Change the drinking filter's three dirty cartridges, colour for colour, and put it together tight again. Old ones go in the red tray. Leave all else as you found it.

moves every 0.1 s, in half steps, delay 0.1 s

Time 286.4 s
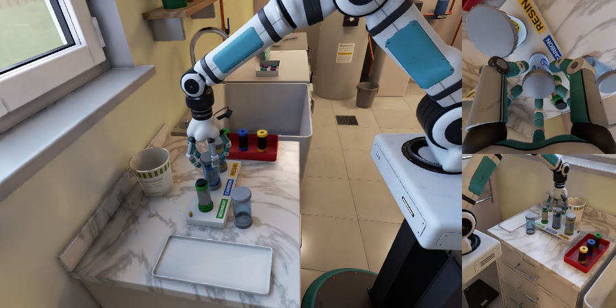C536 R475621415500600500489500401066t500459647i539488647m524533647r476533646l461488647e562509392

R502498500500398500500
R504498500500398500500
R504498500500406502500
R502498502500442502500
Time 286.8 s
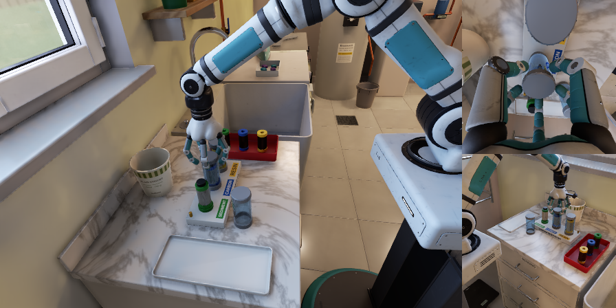C536 R476621415500600500561500421066t500459647i539488647m524533647r476533646l461488647e562510392

R502498502500480500500
hold
hold
R502498500500504500500t500503500i498500500m499498500r501499500l502500500
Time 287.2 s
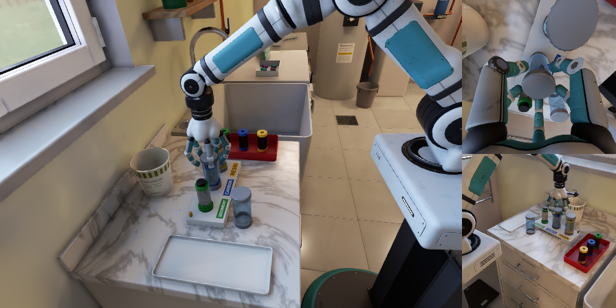C536 R475621415500600500574500433066t500459647i539488647m524533647r476533646l461488647e562510392

R502498500500506500500t500506500i495501500m497495500r503496500l505501500
R502498500500506500500t500506500m497495500
R502498502500510500500t500506500i495502500m496495500r503496500l505501500
R502498502500528500500t500506500i495502500m496495500r503496500l505502500
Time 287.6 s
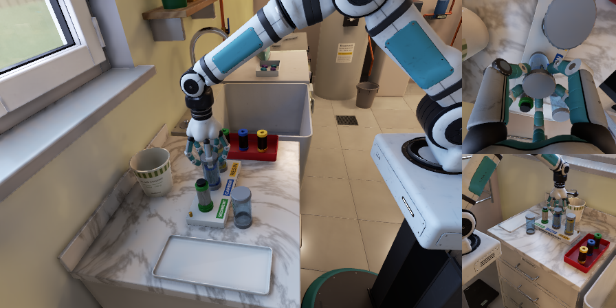C536 R475621415500600500571500430057t500464647i535488647m521529647r478530646l465488647e562510392

R504498500500554500500t500501499i495502500m499499499r503496500
R504500500500578500500t500503499i498501500m497497499r501499500l501501500
R502500500500594500500t500515493i482506492m487483491r511485492l518506492
R502500500500600500500t500528487i466512480m478470480r521472481l534511481
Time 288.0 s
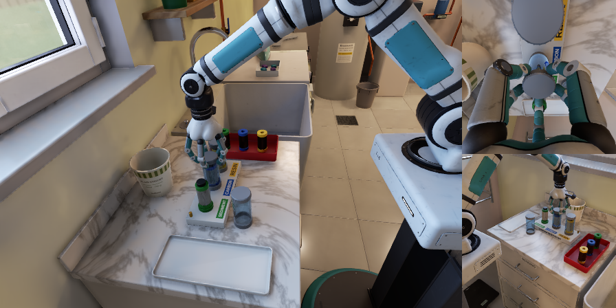C536 R475621415500600500532500405054t500465647i533489647m521528647r479528647l467489647e562510392

R502498500500602500500t500535480i457515469m472462468r526464470l543514470
R502498500500604500500i458514470r526465471l541513471
R502498500500604500500i459514471
R502496500500602500500
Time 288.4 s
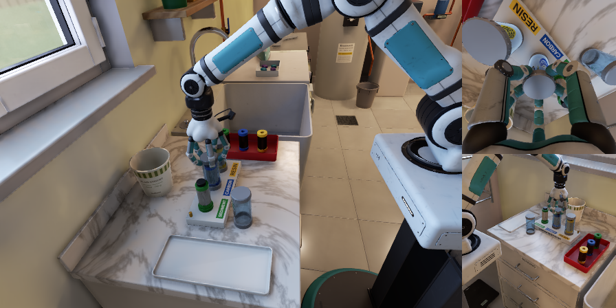C536 R475621415500600500455500411050t500468646i531490646m520527646r480527646l469490646e562510392

R502496500500602500500
R502496500500602500500
R502496500500602500500
R502496500500602500500
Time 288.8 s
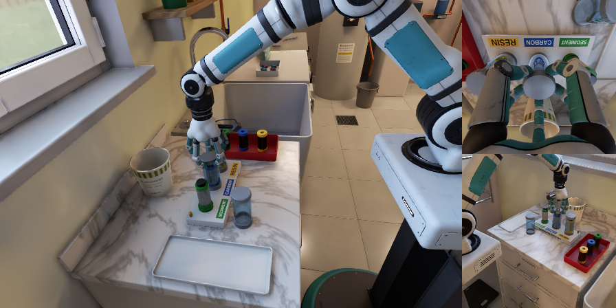C536 R475621415500600500405500468050t500468646i531490646m520527646r480527646l469490646e562510392

R502496500500602500500
R502496500500604500500
R502496500500604500500
R502496500500602500500
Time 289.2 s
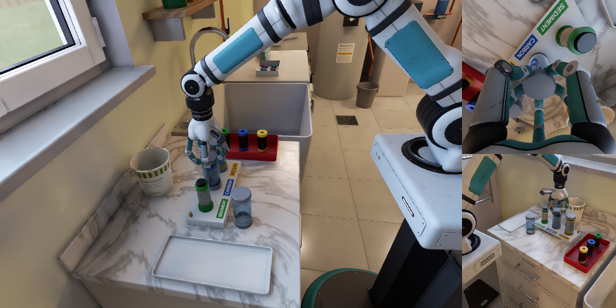C536 R475621415500600500410500544050t500468646i531490646m520527646r480527646l469490646e562510392

R502496500500602500500
R502496502500602500500
R502496502500602500500
R502496502500602500500
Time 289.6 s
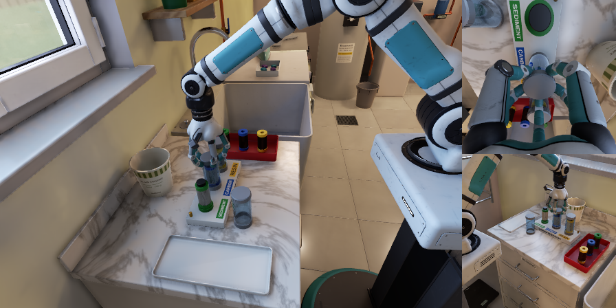C536 R475622415500600500477500597050t500468646i531490646m520527646r480527646l469490646e562510392

R502496502500604500500m472464469l541512472
R502496502500604500500
R504496502500602500500
R504496502500602500500
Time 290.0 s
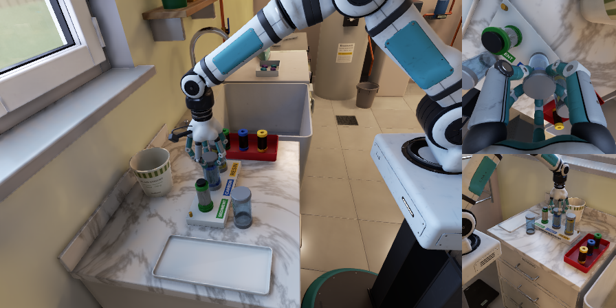C536 R475622415500600500544500590050t500468646i531490646m520527646r480527646l469490646e562510392

R504496502498602500500
R504496500498602500500
R504496500500602500500
R504496500500602500500
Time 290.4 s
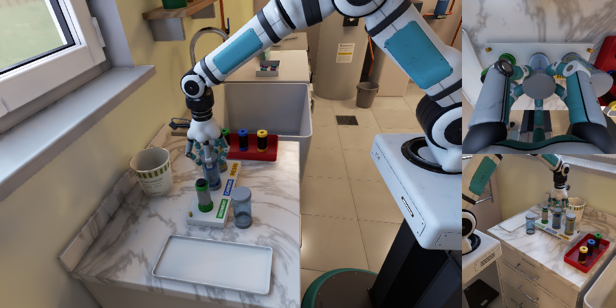C536 R475622415500600500597500524050t500468646i531490646m520527646r480527646l469490646e562510392

R504496500500572500500
R504496500500530500500
hold
hold
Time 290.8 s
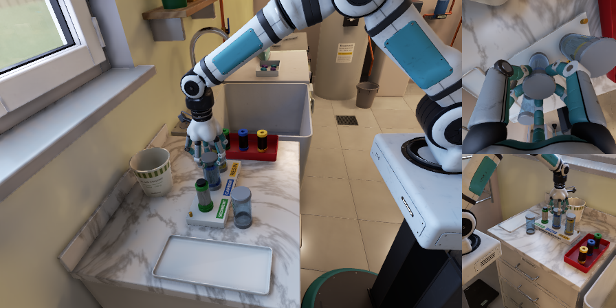C536 R475622415500600500600500491050t500468646i531490646m520527646r480527646l469490646e562510392

R504496500498496500500t500522489i471510483m479474483r519476484l529509484
Rt500506498i492503497m495493497r505494497l508502497
R504496500500496500500t500499500i500500501m501500500r500500501l500501500
R504496500500496500500i501500500r500501500l500501500
